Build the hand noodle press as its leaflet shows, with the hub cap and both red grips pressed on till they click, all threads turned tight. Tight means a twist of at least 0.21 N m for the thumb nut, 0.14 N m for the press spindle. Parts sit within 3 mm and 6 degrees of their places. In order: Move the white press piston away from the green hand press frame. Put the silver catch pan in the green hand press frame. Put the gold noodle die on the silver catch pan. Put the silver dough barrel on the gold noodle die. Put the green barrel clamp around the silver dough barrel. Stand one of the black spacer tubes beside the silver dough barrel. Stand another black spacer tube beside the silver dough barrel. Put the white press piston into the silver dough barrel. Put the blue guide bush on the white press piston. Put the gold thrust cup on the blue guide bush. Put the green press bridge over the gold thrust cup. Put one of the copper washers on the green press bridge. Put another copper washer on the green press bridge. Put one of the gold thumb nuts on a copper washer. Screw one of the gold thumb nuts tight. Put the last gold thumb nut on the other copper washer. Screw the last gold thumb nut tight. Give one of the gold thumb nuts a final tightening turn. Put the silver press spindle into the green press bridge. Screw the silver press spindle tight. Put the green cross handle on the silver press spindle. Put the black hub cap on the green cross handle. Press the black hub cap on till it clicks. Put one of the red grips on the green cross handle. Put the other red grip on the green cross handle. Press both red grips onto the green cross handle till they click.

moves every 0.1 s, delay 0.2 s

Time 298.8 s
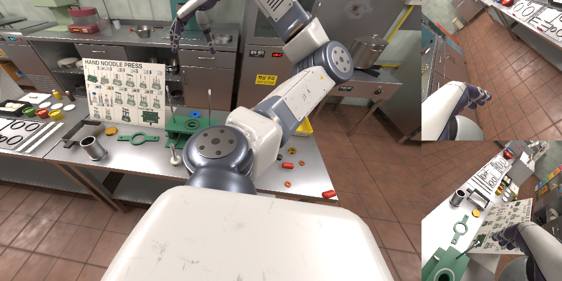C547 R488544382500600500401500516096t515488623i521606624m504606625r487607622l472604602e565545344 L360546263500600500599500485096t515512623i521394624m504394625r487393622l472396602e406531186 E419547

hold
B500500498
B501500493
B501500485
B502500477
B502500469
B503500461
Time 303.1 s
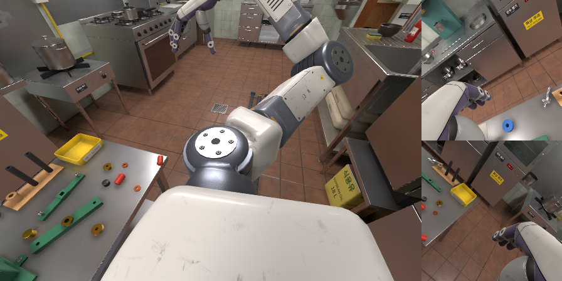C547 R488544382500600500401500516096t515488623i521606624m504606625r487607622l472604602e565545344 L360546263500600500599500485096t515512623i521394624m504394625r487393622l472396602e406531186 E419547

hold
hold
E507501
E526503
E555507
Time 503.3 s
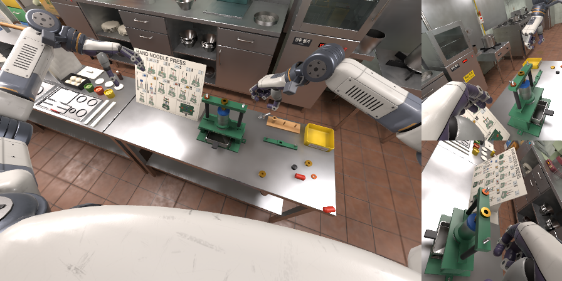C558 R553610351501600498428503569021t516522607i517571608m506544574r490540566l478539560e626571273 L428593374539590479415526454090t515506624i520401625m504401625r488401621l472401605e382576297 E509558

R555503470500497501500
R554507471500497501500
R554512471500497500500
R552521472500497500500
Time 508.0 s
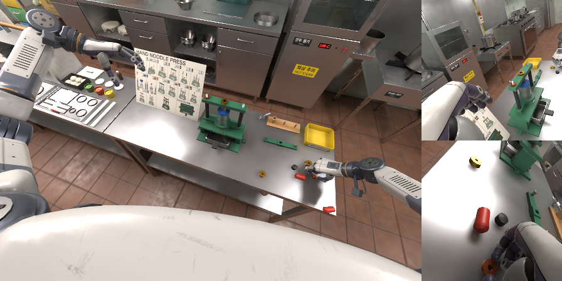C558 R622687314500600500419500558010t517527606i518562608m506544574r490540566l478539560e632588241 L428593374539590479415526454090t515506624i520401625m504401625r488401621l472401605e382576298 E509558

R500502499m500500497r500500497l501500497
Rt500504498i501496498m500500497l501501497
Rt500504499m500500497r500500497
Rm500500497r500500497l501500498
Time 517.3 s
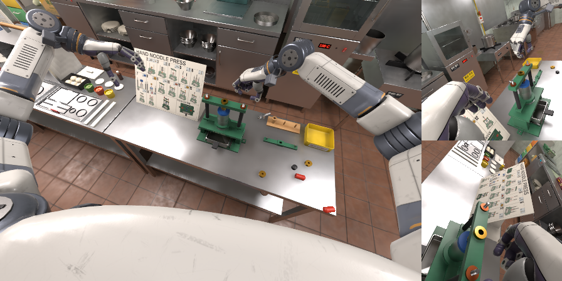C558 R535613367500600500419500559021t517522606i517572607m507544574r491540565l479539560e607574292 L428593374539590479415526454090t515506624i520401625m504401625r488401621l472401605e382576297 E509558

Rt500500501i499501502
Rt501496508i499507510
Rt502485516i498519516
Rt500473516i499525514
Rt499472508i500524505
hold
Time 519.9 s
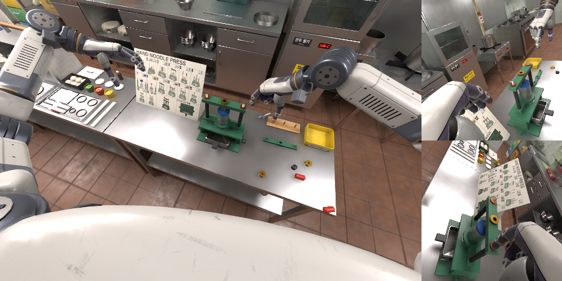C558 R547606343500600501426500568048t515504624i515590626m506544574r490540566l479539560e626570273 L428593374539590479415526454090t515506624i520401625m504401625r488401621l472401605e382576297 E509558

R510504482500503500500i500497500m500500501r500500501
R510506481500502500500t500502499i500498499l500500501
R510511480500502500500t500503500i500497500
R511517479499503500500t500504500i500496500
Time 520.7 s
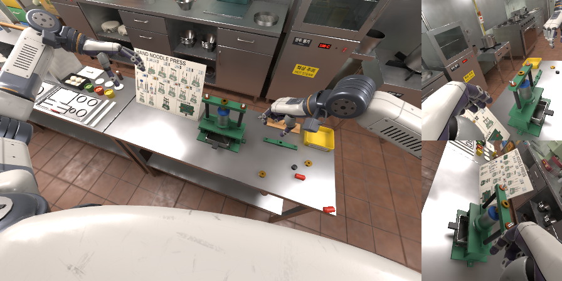C558 R555616328500600500432500573033t515514624i516579625m506544574r490540566l479539560e634572257 L428593374539590479415526454090t515506624i520401625m504401625r488401621l472401605e382576298 E509558

R508559484500502500500t500502500i500498500m500499500l501500500e502512482
R507561485500502500500t500504500i500495500m500500499
R507560486500502500500t500501500i500501500m500500501l500500501
R507560486500502500500
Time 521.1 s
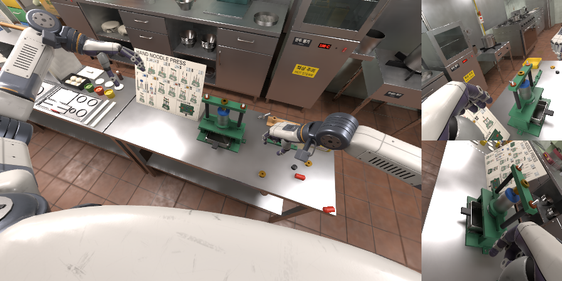C558 R558638322500600500434500575028t515516624i515576625m506543574r490540566l479539559e635577249 L428593374539590479415526454090t515506624i520401625m504401625r488401621l472401605e382576297 E509558

R506557487500502500500i500502500
R505551489r500500501
R503538493
R502525497
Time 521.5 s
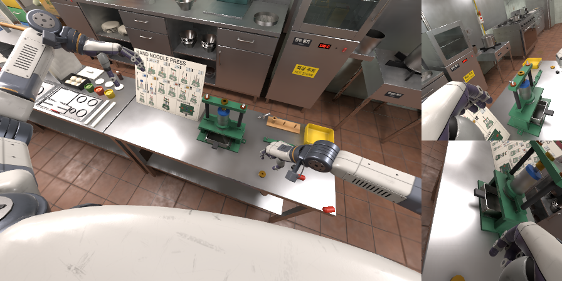C558 R560660317500600500436500577029t515517624i515577626m506544575r490540566l478539560e633584245 L428593374539590479415526454090t515506624i520401625m504401625r488401621l472401605e382577298 E509558

R501512500
hold
hold
hold
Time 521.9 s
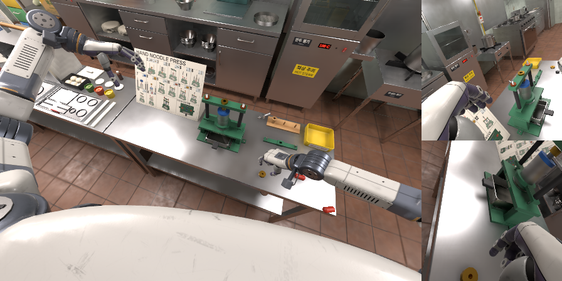C558 R561667316500600500436500577029t515517624i515577626m506544575r490540566l478539560e632587245 L428593374539590479415526454090t515506624i520401625m504401625r488401621l472401605e382576297 E509558

hold
R500505500500501500500
R500511500
R499520500
R500526500
R500529500
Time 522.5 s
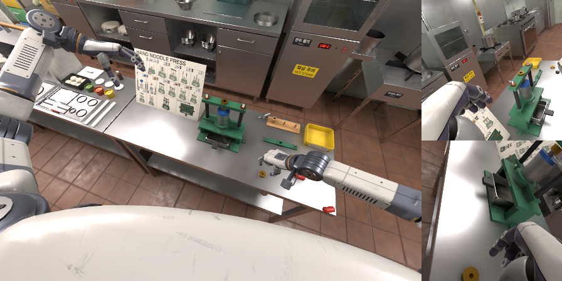C558 R561669316500600500437500577029t515517624i515577626m506544575r490540566l478539560e631589245 L428593374539590479415526454090t515506624i520401625m504401625r488401621l472401605e382576298 E509558

R500527500
R500522500
R500516500
R500509500
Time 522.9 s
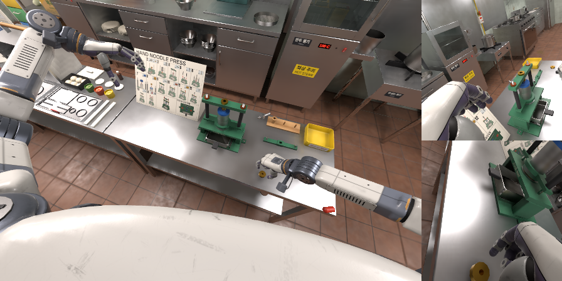C558 R561679316500600500437500577029t515517624i515577626m506544575r490540566l478539560e628594246 L428593374539590479415526454090t515506624i520401625m504401625r488401621l472401605e382576297 E509558

hold
hold
R500500500
hold
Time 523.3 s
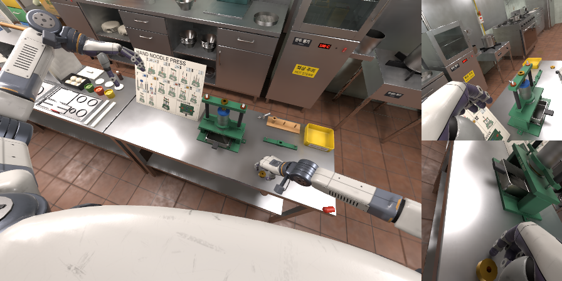C558 R561683316500600500437500577029t515517624i515577626m506544575r490540566l478539560e627595246 L428593374539590479415526454090t515506624i520401625m504401625r488401621l472401605e382576298 E509558

Rt500505500i500495500
hold
Ri500495500
Rt500504500i500495500
Rt500504500i500495500
Ri500495500
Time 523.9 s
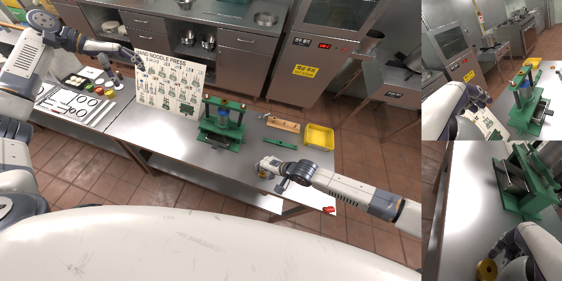C558 R561683316500600500437500577021t516521624i515572626m506544575r490540566l478539560e627595246 L428593374539590479415526454090t515506624i520401625m504401625r488401621l472401605e382576298 E509558

Rt500504500i500494500
Rt499500500i500494500
Rt500503499i500496499m500500499r500500499l500500499
Rt500508498i501493497m500500497r500500497l500500498
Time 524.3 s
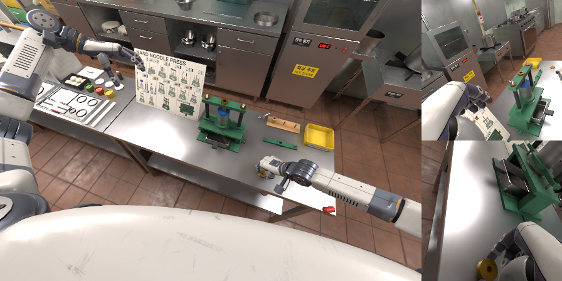C558 R561683316500600500437500577016t516524625i515567626m506544575r490540566l478539560e627595246 L428593374539590479415526454090t515506624i520401625m504401625r488401621l472401605e382576298 E509558

Rt501514497i501490497l501500497
Rt501512497m500500497r500500497
Rt501512497m500500497r500500497l501501497
Ri501489497m500500497
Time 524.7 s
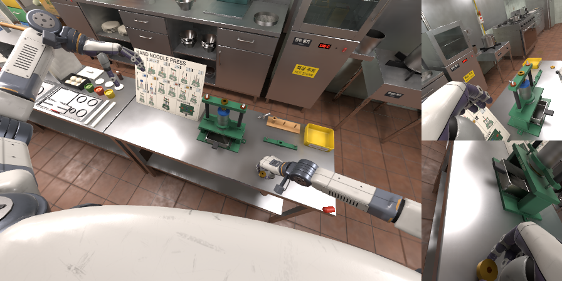C558 R561683316500600500437500577015t515525624i515566625m506544572r490540564l479539558e627595246 L428593374539590479415526454090t515506624i520401625m504401625r488401621l472401605e382576297 E509558

R500496500i502489497m500500497r500500497l500500498
R500490500t501510498m500500497r500500497l500500498
R499477502
R498464504m500500497r500501497l500501498e509484501
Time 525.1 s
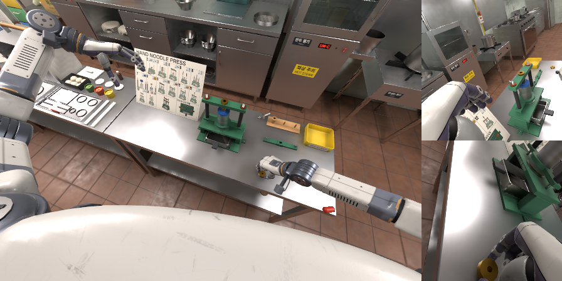C558 R561682316500600500437500577014t515526624i515566625m507544568r491540560l479540555e628594246 L428593374539590479415526454090t515506624i520401625m504401625r488401621l472401605e382576297 E509558

R496451507e511478503
R496443509m500500497r499501498l500501498e511476504
R495440510e510476505
R494439510500500500500e508478506
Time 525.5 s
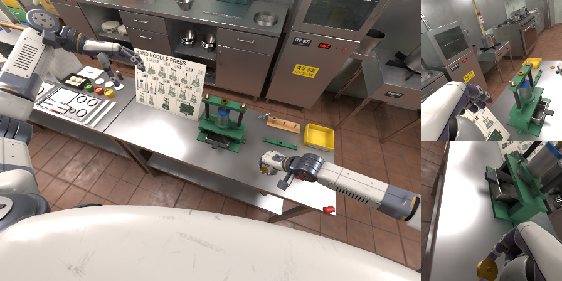C558 R560668318500600500437500577014t515525624i516566625m507544565r491541557l479541552e631587247 L428593374539590479415526454090t515506624i520401625m504401625r488401621l472401605e382576298 E509558

R494438510m500501499r500502499l500501499e507478507
R494438510
R495439510
R494439510
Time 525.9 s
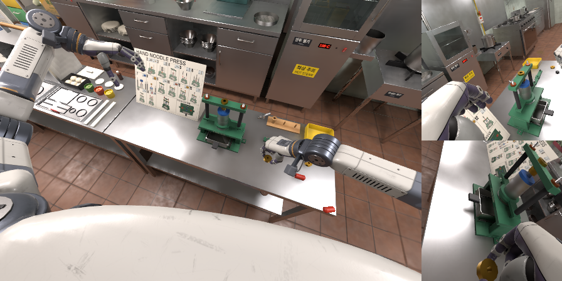C558 R558644321500600500437500577015t515525624i516566625m507545563r490542556l478542551e634579249 L428593374539590479415526454090t515506624i520401625m504401625r488401621l472401605e382576298 E509558

R494439511
R493440513
R490443518
R486447526
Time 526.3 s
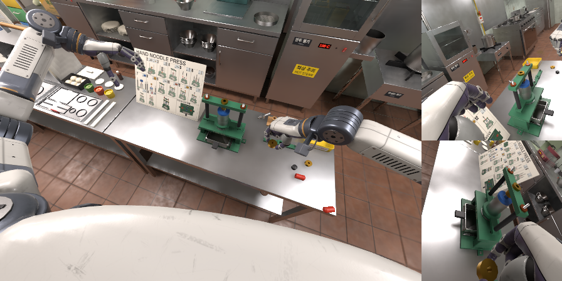C558 R556624325500600500437500577015t515525624i516566625m507545563r490543556l478542551e635574252 L428593374539590479415526454090t515506624i520401625m504401625r488401621l472401605e382576298 E509558

R482458532t502511497e484489541
R480472536
R480486537
R480496538
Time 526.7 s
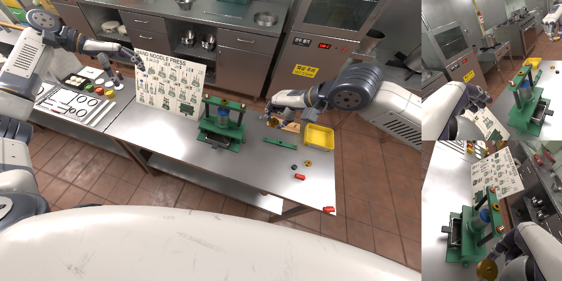C558 R551603335500600500437500577015t515526624i516566625m507545563r490543556l478542551e629569268 L428593374539590479415526454090t515506624i520401625m504401625r488401621l472401605e382576298 E509558

R479502541
R476508546
R474514548
R475521546
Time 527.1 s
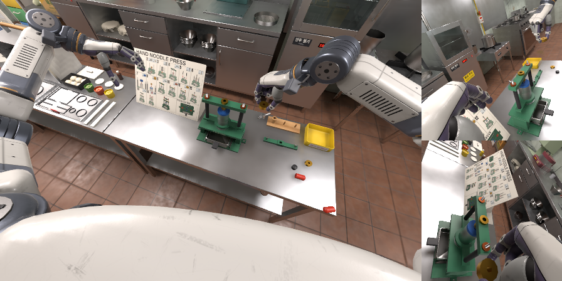C558 R543601350500600499437500577015t516526624i516566625m507545563r490543556l478542551e619570282 L428593374539590479415526454090t515506624i520401625m504401625r488401621l472401605e382576298 E509558

R481524534
R490522519
R497515507
R501508500
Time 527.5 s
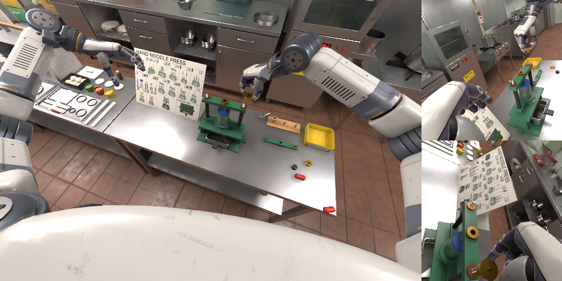C558 R535608365500600499437501577015t516526624i516566625m507545563r490543556l478542551e609574291 L428593374539590479415526454090t515506624i520401625m504401625r488401621l472401605e383576297 E509558

hold
hold
hold
hold
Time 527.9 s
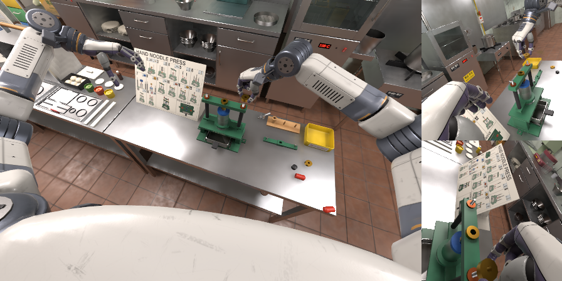C558 R534611366500600500437500577015t516526624i516566625m507545563r490543556l478542551e608575291 L428593374539590479415526454090t515506624i520401625m504401625r488401621l472401605e382576298 E509558

R500502500
R500504501501500500500
R500506501
R499507501
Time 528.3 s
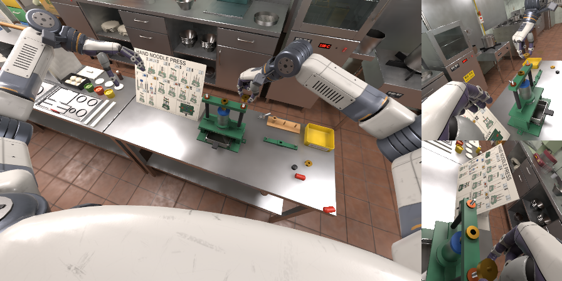C558 R534612366500600500437500577015t516526624i516566625m507545563r490543556l478542551e608575291 L428593374539590479415526454090t515506624i520401625m504401625r488401621l472401605e382576298 E509558

R499507500500500501500
R499507500
R500506500
R501505500
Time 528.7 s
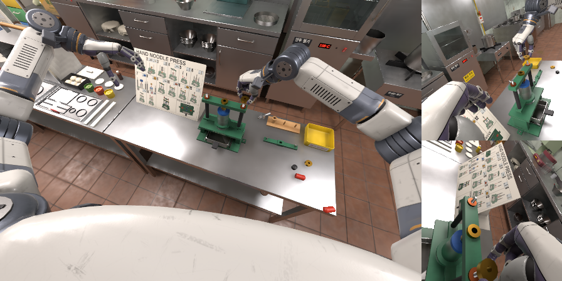C558 R534614367500600501437499577015t516526624i516566625m507545563r490543556l478542551e608576291 L428593374539590479415526454090t515506624i520401625m504401625r488401621l472401605e382576297 E509558

R500505500
R500505500
R500505500
R500505500
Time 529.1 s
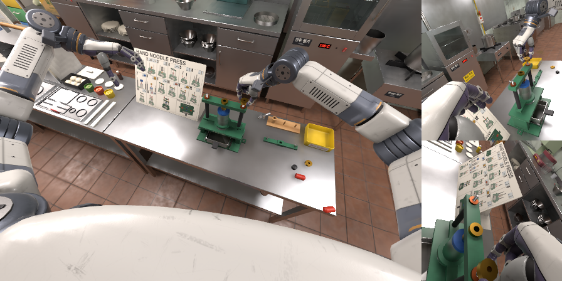C558 R534616367499600501437499577015t516526624i516566625m507545563r490543556l478542551e608577290 L428593374539590479415526454090t515506624i520401625m504401625r488401621l472401605e382576298 E509558

R500505500
R500504500
R500503500
hold
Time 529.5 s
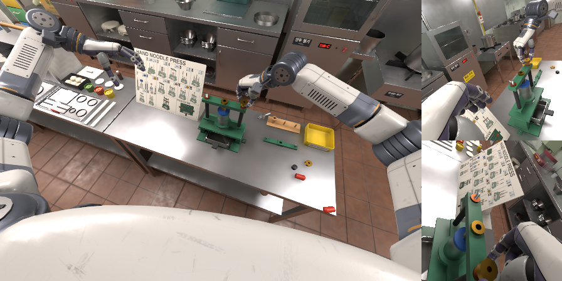C558 R534619367499600501437499577015t516525624i516566625m507545563r490543556l478542551e608579290 L428593374539590479415526454090t515506624i520401625m504401625r488401621l472401605e382576298 E509558

hold
Rt501506499i500494499
Rt500501500i500499500
Rt500498500i500502500
Rt500496500i500504500
Rt500496500i500505500
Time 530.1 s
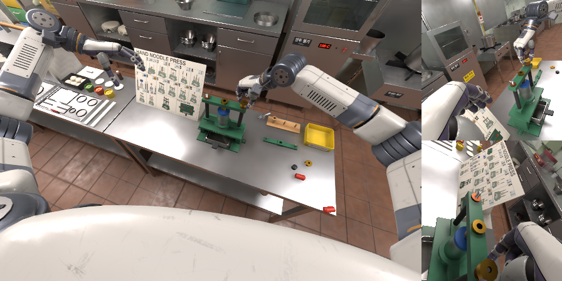C558 R534619367499600501437499577017t515524624i515567626m507545563r490543556l478542551e608579290 L428593374539590479415526454090t515506624i520401625m504401625r488401621l472401605e382576298 E509558

hold
Rt500499500i500503500m500499505r500498504l500498504
Ri500502500m500499506r500499504l500499503
R501500499m500500506r500498507l501498506e502496500
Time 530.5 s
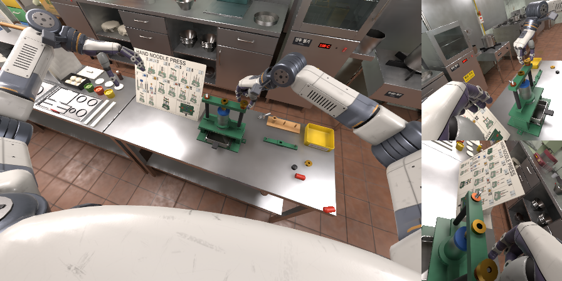C558 R534619367499600501437499577023t515520624i515572625m507545564r490542557l478541552e608579290 L428593374539590479415526454090t515506624i520401625m504401625r488401621l472401605e382576298 E509558

R504499496499500499500i500501500m500500506l500500503
R508499494m500500505r500500504l500500503
R511500496r500500502l500500502
R514500498r500500502
